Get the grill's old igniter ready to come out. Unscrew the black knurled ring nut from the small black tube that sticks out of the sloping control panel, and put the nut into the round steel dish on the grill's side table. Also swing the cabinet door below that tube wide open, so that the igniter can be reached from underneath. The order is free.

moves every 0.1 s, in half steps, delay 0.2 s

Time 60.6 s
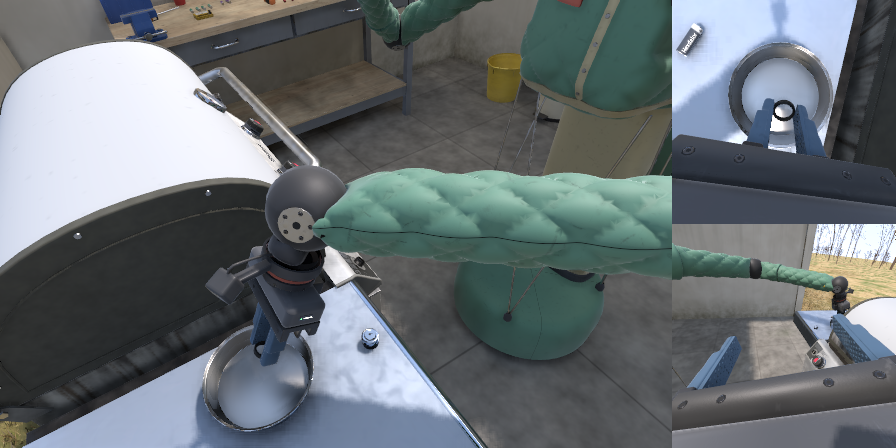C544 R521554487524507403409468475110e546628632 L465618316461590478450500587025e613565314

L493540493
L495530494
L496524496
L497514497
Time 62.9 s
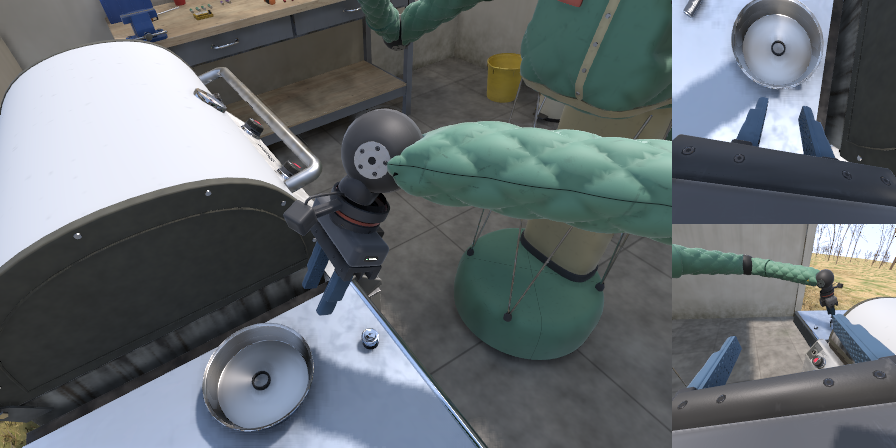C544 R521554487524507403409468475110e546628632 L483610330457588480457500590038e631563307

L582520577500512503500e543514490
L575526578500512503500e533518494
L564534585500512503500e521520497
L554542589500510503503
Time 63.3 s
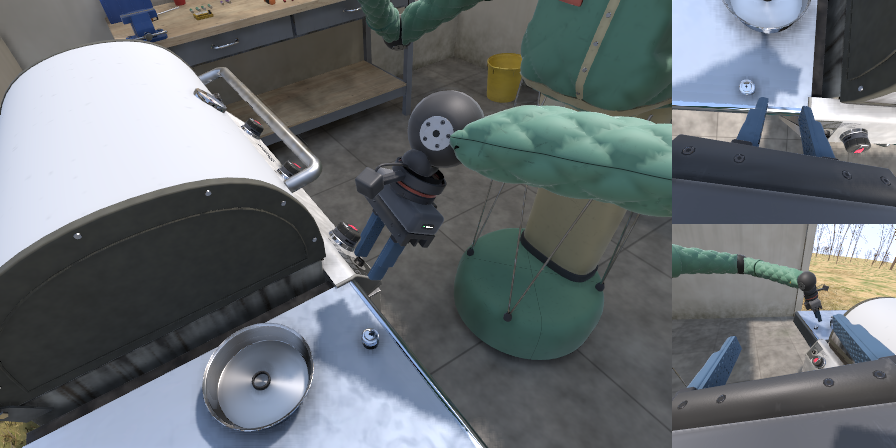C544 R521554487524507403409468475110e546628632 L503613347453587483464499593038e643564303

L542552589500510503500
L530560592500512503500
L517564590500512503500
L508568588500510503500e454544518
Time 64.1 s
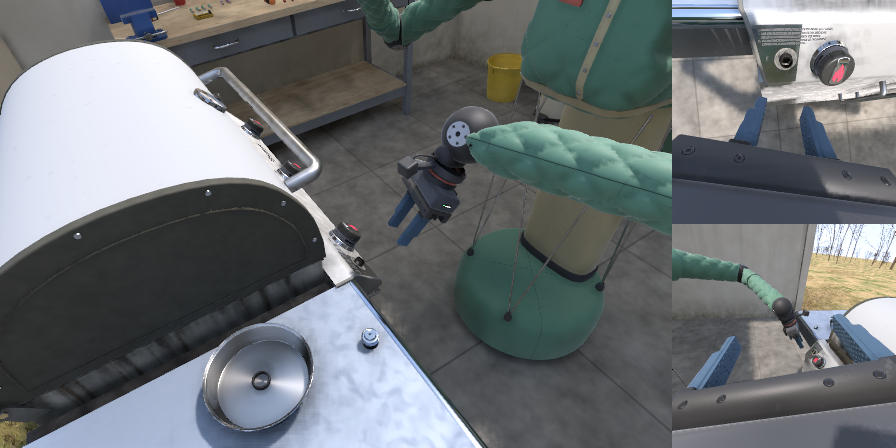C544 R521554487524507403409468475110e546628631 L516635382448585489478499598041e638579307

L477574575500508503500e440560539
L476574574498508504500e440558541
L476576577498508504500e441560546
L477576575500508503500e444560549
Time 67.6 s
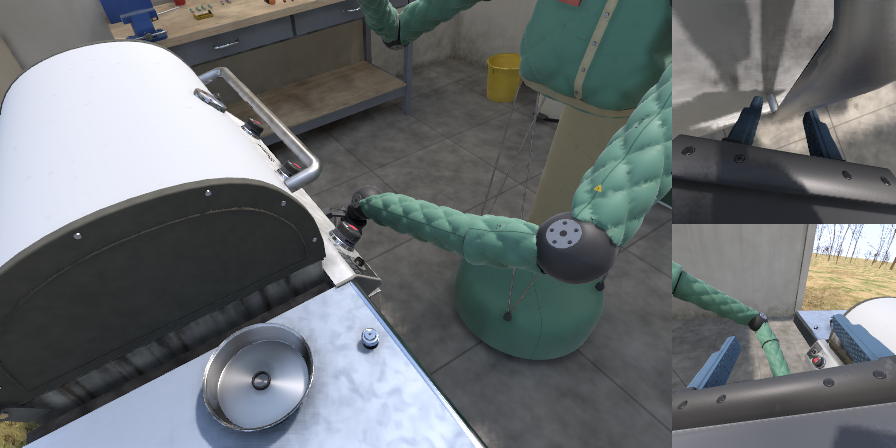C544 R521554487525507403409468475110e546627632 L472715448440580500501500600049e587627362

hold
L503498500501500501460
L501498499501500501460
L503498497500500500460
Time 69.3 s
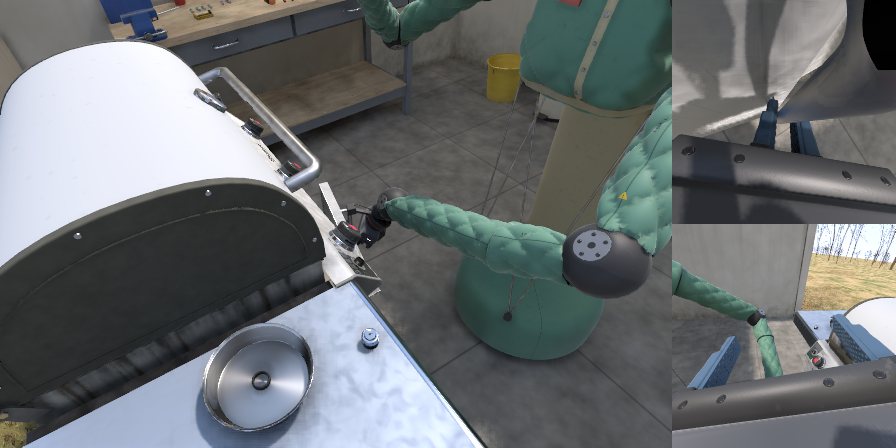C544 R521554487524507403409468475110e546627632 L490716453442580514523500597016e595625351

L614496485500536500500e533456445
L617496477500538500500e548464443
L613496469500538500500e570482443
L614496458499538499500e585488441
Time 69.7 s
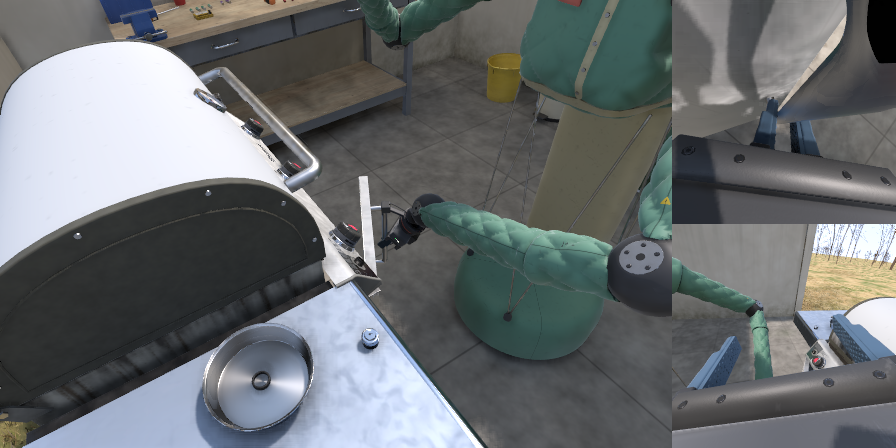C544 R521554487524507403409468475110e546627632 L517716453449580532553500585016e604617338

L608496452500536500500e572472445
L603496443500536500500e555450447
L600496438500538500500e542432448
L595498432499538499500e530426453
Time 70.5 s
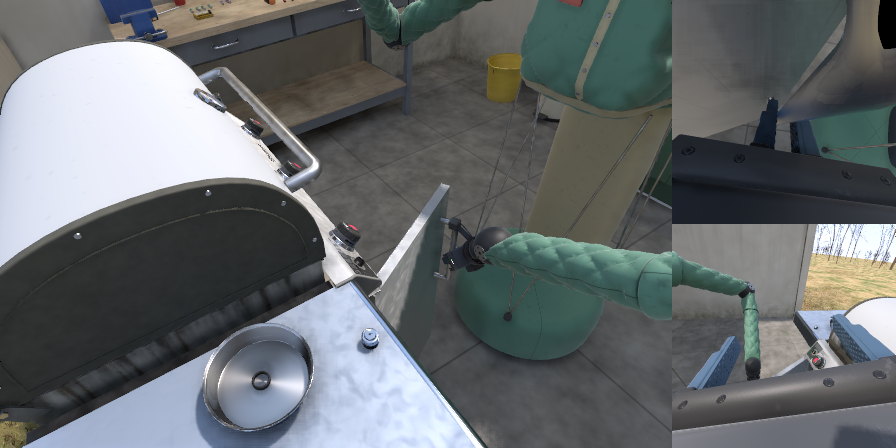C544 R521554487524507403409468475110e546628631 L560716432474579555591500542016e628598315

L547498435497524500500e493440487
L538498441497522500500e542484481
L538498438497522500500e587516474
L540498425497526500500e621540475
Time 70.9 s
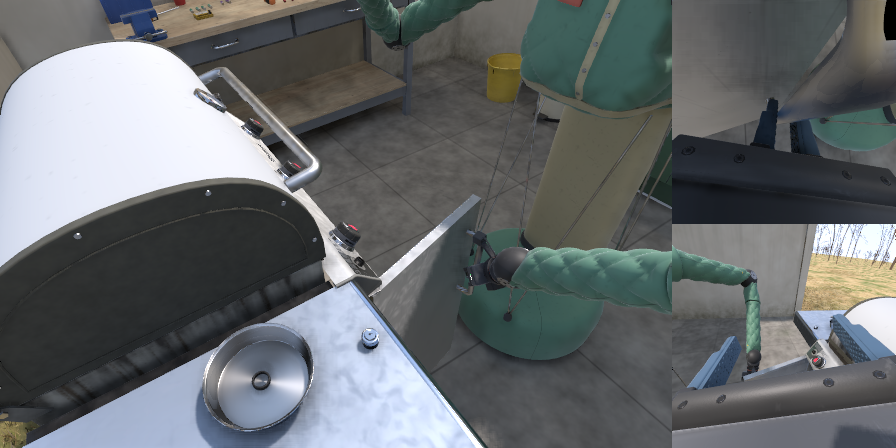C544 R521554487524507403409468475110e546628631 L571716421485579559597500526016e626581311

L546498406499532501500e630536478
L544498391499536501500e600514484
R503498500 L536498388499536501500e558496490
L526498389499536501500e534490493
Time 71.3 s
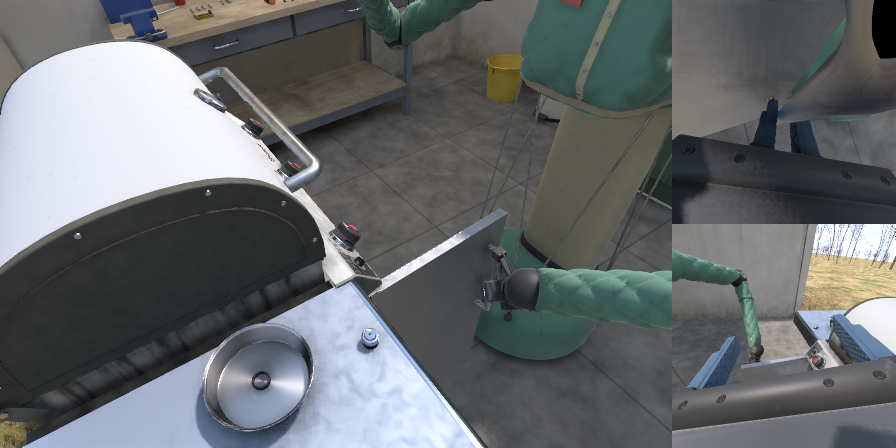C544 R521554487524507403409468475110e546628632 L581715404499580560600500502016e649587306

R501498501 L517498395499534501500e517488495
L511498411499528501500
L504498439499518501500
L501498469499508501500
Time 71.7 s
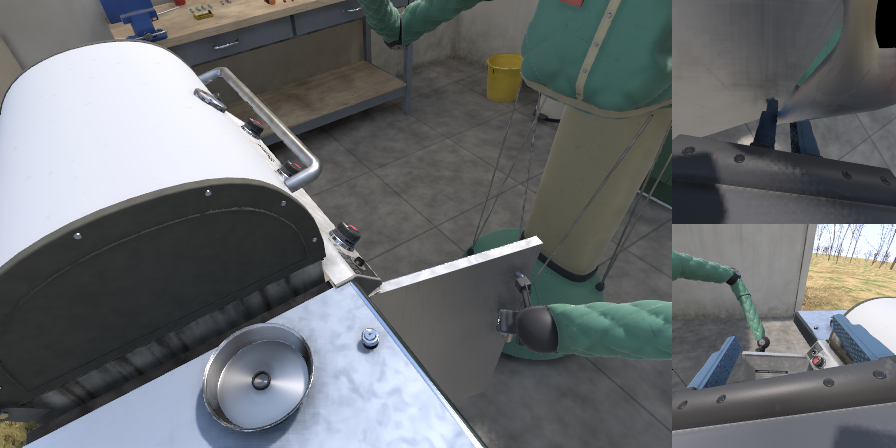C544 R521554487525507403409468475110e546628631 L587715381515579559597500475016e659585304

hold
hold
hold
R503498500 L501498499499500501534
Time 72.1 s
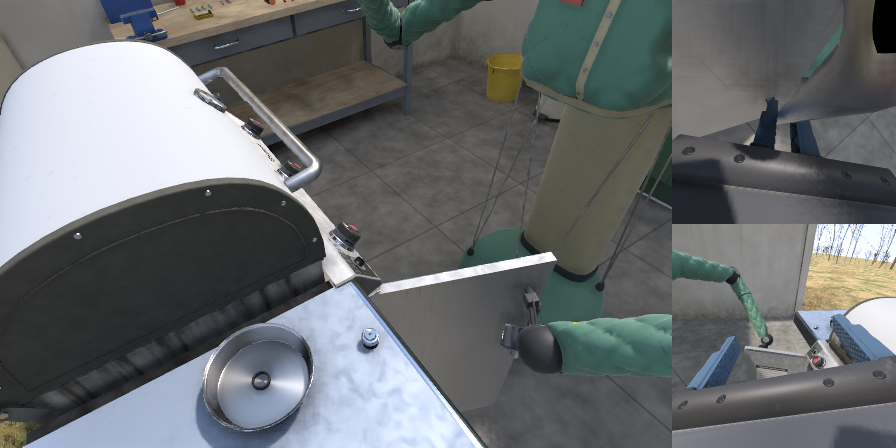C544 R521554487524507403409468475110e546628631 L588715373520580557594500467016e660584304

hold
hold
hold
hold
hold
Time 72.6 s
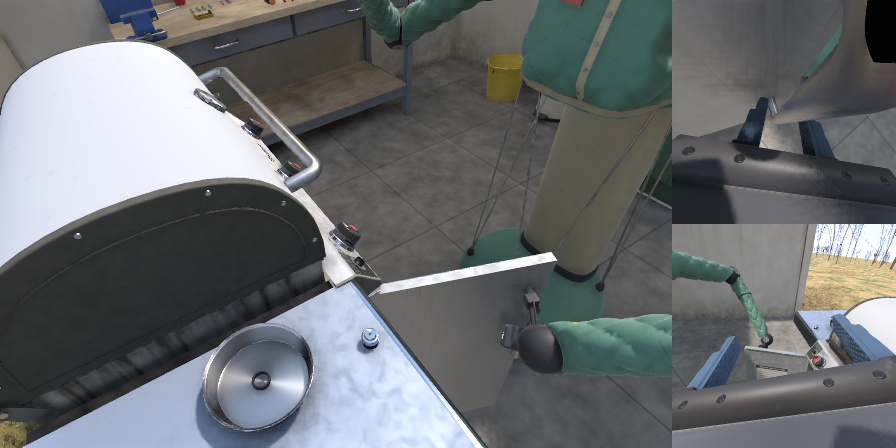C544 R521554487524507403409468475110e546628631 L588715372520580557594500467037e660584304

L500496500500500500506
L496488490
L490478474500500500513
L484464450
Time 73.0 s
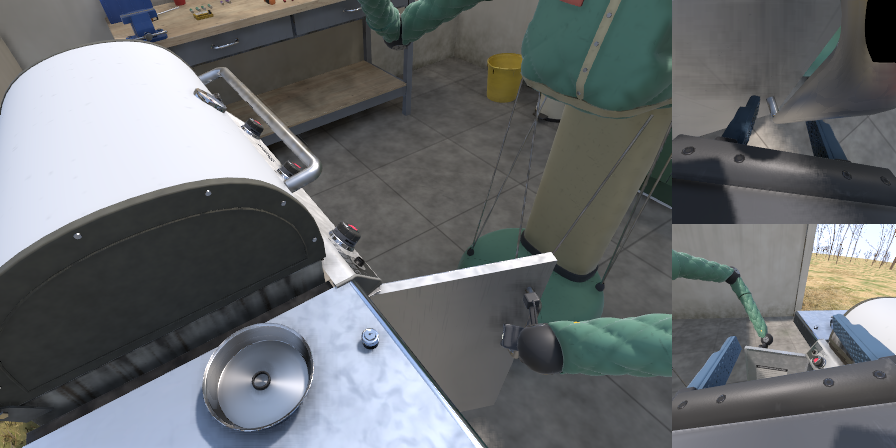C544 R521554487524507403409468475110e546628631 L588715372520580556594500467056e660584304

L477452431500500500512
L476444421e507470493
L475444425500500500504
L480454440
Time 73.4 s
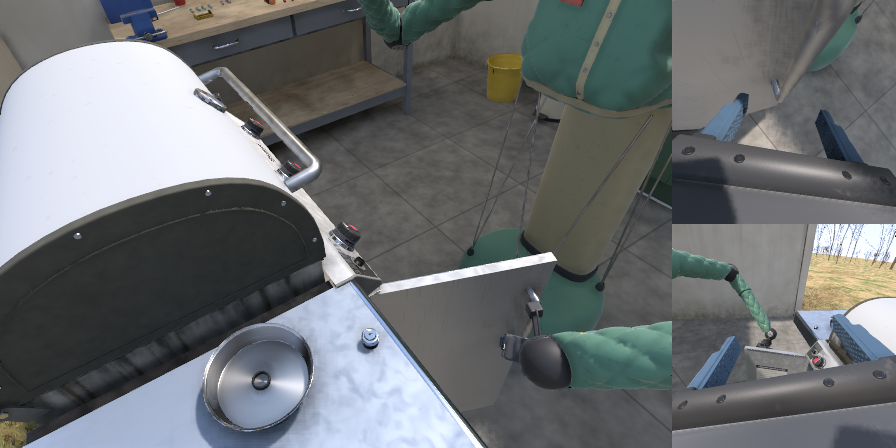C544 R521554487524507403409468475110e546628631 L584707361520580557594500467081e663580303

L486468458
L494484481
hold
hold
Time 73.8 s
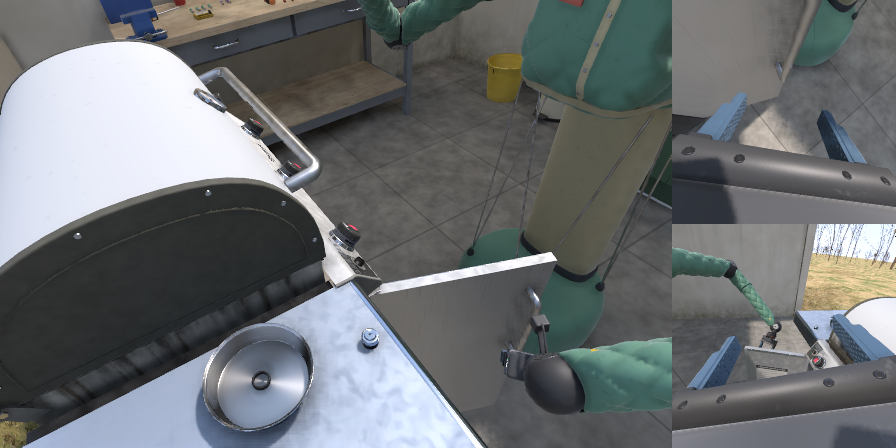C544 R521554487524507403409468475110e546628631 L580699349520580557594500467085e665575302

hold
hold
hold
hold
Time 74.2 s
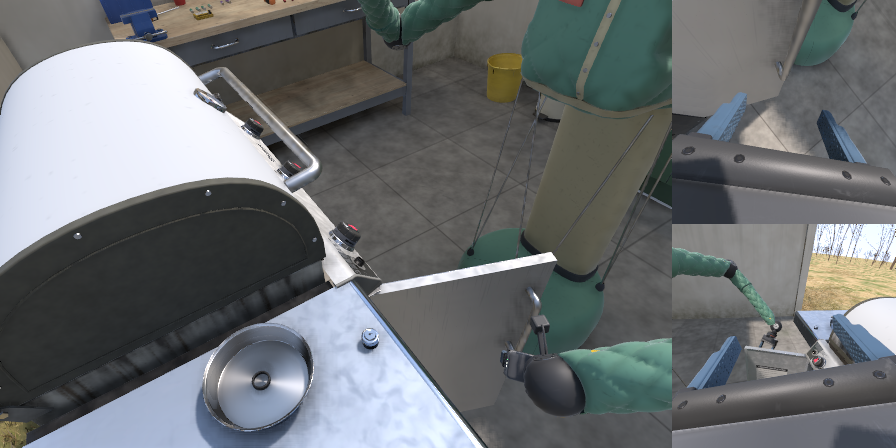C544 R521554487524507403409468475110e546628631 L580699349520580557594500467085e665575302

L501498501
hold
hold
hold
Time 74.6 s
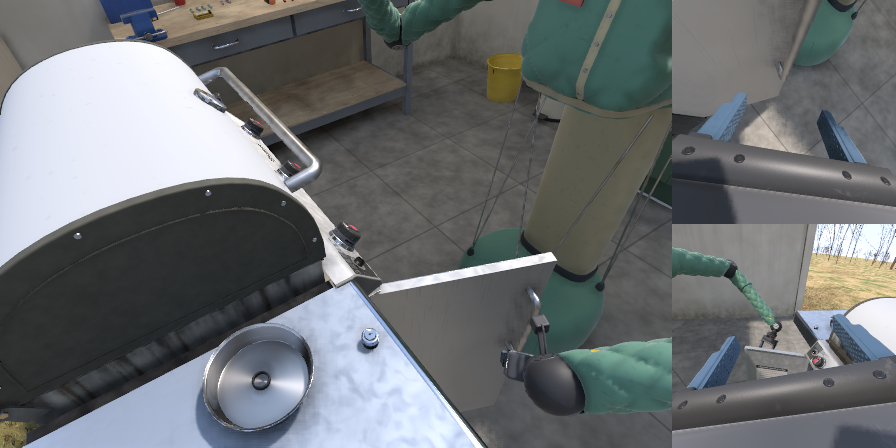C544 R521554487524507403409468475110e546628631 L580699349520580557594500467085e665575302

done
